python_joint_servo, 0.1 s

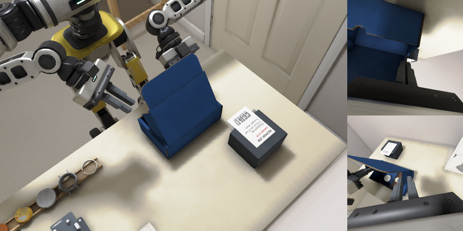R joints 102 57 -85 123 -105 59 38, 482 -119 1071, 62 42 -66, 57 -82 1, 13. L joints 89 39 -97 129 -155 88 96, 490 110 979, 86 1 -51, -2 100 -1, 2. Torso joints 366. Camera 887 -253 1682, -43 28 -86, 63 77 -6
right.servo_j([1.789, 0.992, -1.491, 2.140, -1.827, 1.026, 0.670])
right.gripper.move(0.013)
left.servo_j([1.555, 0.684, -1.692, 2.259, -2.704, 1.541, 1.672])
left.gripper.move(0.002)
torso.move(0.366)

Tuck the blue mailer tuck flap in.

right.servo_j([1.776, 0.979, -1.437, 1.962, -1.497, 0.997, 0.198])
left.servo_j([1.554, 0.684, -1.694, 2.258, -2.708, 1.541, 1.674])
left.gripper.move(0.000)
